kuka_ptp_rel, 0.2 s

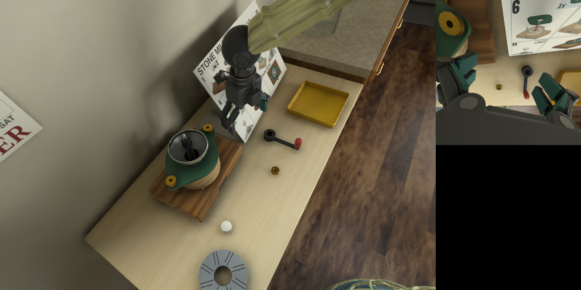R joints 139 22 26 97 -40 -57 48, 782 -201 142, 0 -1 -100, -27 -96 1, 111. Torso joints 576. Camera 525 183 675, 41 -41 -82, -80 -58 -12

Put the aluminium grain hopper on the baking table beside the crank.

PTP_REL {A1 -0.16, A2 -3.68, A3 0.73, A4 -5.07, A5 4.30, A6 -3.12, A7 6.84}
GRIP(112.0)
